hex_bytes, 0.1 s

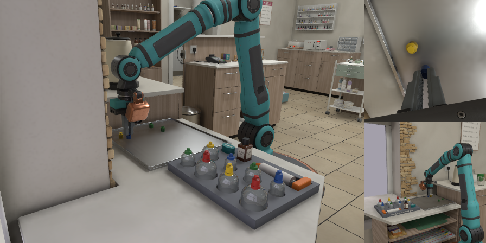R -187 332 934, 0 100 0, 81 0 59, 9. Camera 1096, 1 30 95, 100 -2 0

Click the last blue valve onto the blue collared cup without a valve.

72184177D800800800FFF
